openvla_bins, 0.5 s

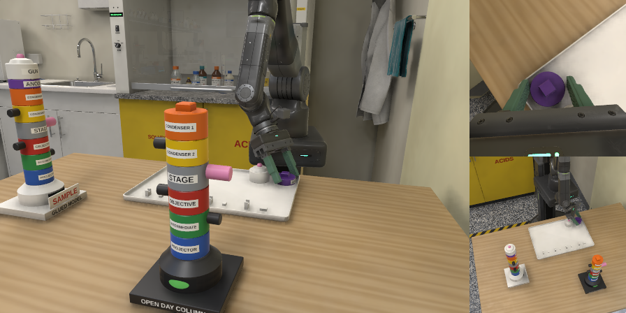R 136 51 914, 37 91 -18, -75 18 -64, 61. Base. Camera 331, 1 -96 -28

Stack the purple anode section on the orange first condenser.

128 114 123 128 129 128 103 128 128 128
